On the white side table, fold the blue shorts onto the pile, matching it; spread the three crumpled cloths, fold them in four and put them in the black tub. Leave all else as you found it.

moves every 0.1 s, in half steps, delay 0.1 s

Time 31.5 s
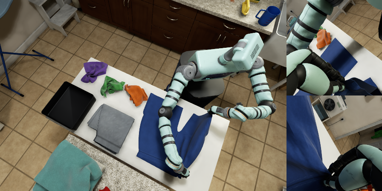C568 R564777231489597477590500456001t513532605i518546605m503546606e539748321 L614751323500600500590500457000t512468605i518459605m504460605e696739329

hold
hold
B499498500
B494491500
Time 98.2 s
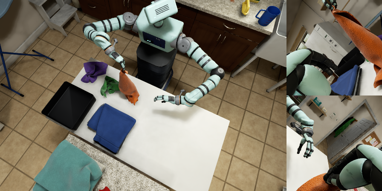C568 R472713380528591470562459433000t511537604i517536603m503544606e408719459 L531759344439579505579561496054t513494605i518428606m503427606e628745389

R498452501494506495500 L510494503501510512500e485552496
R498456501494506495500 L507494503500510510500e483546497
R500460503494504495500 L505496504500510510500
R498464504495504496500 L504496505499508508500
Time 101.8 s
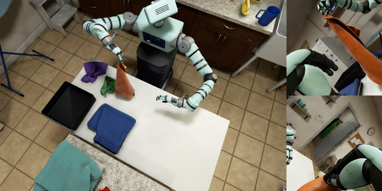C568 R472696380530586460551450431000t511537604i517535603m503544606e409711460 L533757345432572515572569491047t513490605i518431606m503431606e623758388

R500476503500514500500 L495480506513494491500t500499500i500501500m500500499e493494493
R498474501499514498500 L495482506515494489500e491498491
R497474500498514501500 L492482506515494489500m500499500e489498491
R499476498498516501500 L491480504515492489500t500502500e487496489
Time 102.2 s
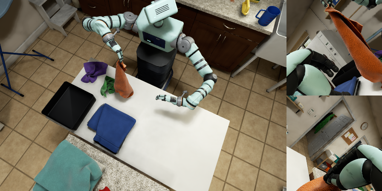C568 R471691379525586456543450425000t511537604i517535603m503544606e410706461 L531753346438575521577563503044t513488605i518432606m503432605e622756387

R500474500499518498500 L491480504516492488500e487494489
R500478503499518498500m502482490 L492480506518492487500e489492488
R498480501497518500500 L490478507518492487500e492484489
R497486500498518501500 L490478507519490489500
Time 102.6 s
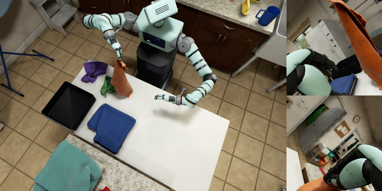C568 R471687379521586453534449421000t511537604i517535603m503544607e412702462 L530750346443578526582556514045t513489605i518432606m503432605e621754385

R500488500498524501500 L492480506520488493500
R501494502498530501500 L492480506522486499500
R500494500500532500500 L493482507524484502500
R500494500500534500500 L495482506526484501500
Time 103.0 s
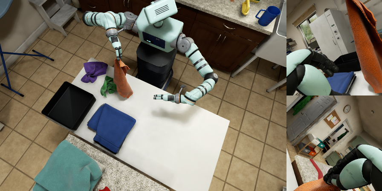C568 R471685378511586449518448416000t510537604i517535603m502544607e415696463 L528746347443575534582549531045t513489605i518432606m503432605e622750385

R500496500498534501500 L492482506527484503500
R500496500498534501500 L492482506525482504500
R499494498498536501500 L493484507524482502500
R500494500497536500500 L493482510525484504500
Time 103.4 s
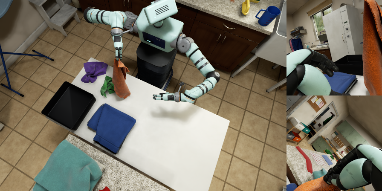C568 R470685377497585448496448415000t510537604i517535603m502544607e420689462 L526743348437566540576542550045t513489605i518432606m503432605e625746386

R500496500497534500500 L494482509525484504500
R499496498498532501500 L494484509524484502500
R499494498500532500500 L493484510524484502500
R500496500500532500500 L493484507524484502500
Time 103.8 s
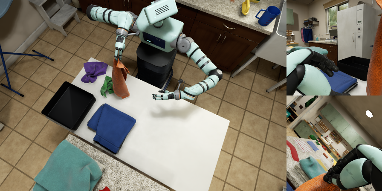C568 R470685376484585449475447419000t510539603i517535603m502545607e427683460 L524739350430557543568532566045t513489605i518432606m503432605e628742388

R500496500498532501500 L494486509524484502500
R500496500498532501500 L494486509522484504500
R500494500498530501500 L494486509521486502500
R500496500498528501500 L495486511521486502500
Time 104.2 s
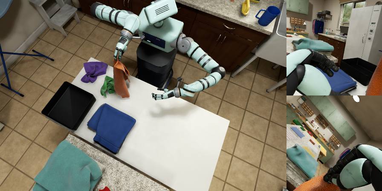C568 R470684375472585454456447428000t510539603i517535603m502545607e436677458 L523737351424547544558521579045t513489605i518432606m503432605e630736390

R499498498498526501500 L494488509520486503500
R499496498498524501500 L494488509518488502500
R500496500498524501500 L494490509516488501500
R498496501500522500500 L496490508516490501500
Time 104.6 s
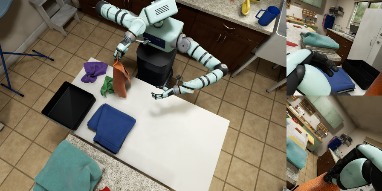C568 R469684374463584460443446438000t510540603i517535603m502545608e445673456 L522734352419540543550509586045t513489605i518432606m503432605e632730392

R498498501500520500500 L497490510514490502500
R498498501498518501500 L496490508512492503500
L499494506508496501500
R500496503
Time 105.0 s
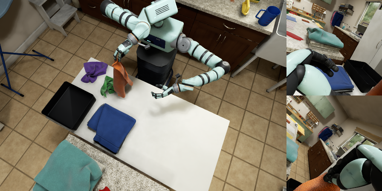C568 R469684373458584465435445447000t510540603i517535603m502545608e450672455 L521733353415534541544501590045t513489605i518432606m503432605e632727393

R500496503500500500500 L498496504
L498496504
hold
hold
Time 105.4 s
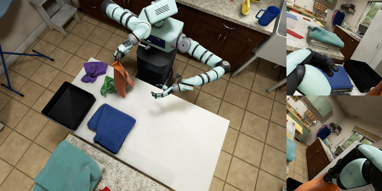C568 R469684373458584465435445447000t510540603i517535603m502545608e451672454 L521733353415534541544500590045t513489605i518432606m503432605e632727393

hold
hold
hold
hold
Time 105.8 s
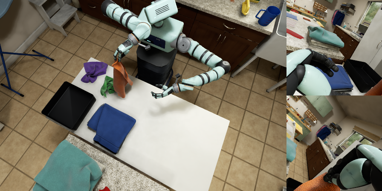C568 R469684373458584465435445447000t510540603i517535603m502545608e451672454 L521733353415534541544500590045t513489605i518432606m503432605e632727393

hold
hold
hold
hold
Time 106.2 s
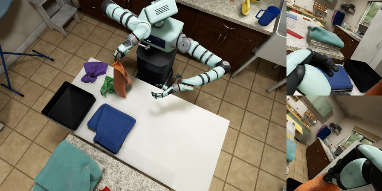C568 R469684373458584465435445447000t510540603i517535603m502545608e451672454 L521733353415534541544500590045t513489605i518432606m503432605e632727393

hold
hold
hold
hold
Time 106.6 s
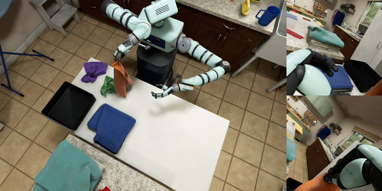C568 R469684373458584465435445447000t510540603i517535603m502545608e451672454 L521733353415534541544500590045t513489605i518432606m503432605e632727393

hold
hold
hold
hold
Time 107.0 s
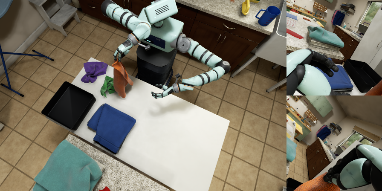C568 R469684373458584465435445447000t510540603i517535603m502545608e451672454 L521733353415534541544500590045t513489605i518432606m503432605e632727393

hold
hold
L482482488500508500500t500499500i500501500m500501500
L466466473500516500500t500495500i500507500m500506500
